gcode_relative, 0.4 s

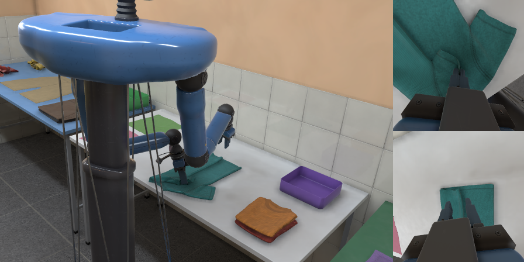R 562 -241 126, 40 9 -91, -32 -92 -23, 34. L 302 -132 24, 4 -26 -97, -95 -32 5, 3. Base. Camera -1140 -636 953, 87 28 -40, 32 -94 5

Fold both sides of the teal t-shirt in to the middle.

T1 G91 G1 X17.2 Y5.0 Z-36.1 A-2.1 B8.3 C-3.1 S30.7
T2 G91 G1 X0.0 Y0.0 Z0.0 A0.0 B0.0 C0.0 S4.3
